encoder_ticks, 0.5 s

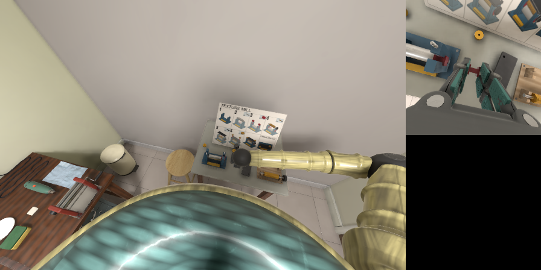R joints 72 42 71 128 34 77 98, 571 -86 83, 42 0 -91, 1 -100 0, 24. Torso joints 821. Camera 123 17 863, 60 15 -78, 24 -97 0
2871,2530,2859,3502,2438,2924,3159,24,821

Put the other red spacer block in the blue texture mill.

2920,2419,2926,3508,2548,3028,3202,19,821
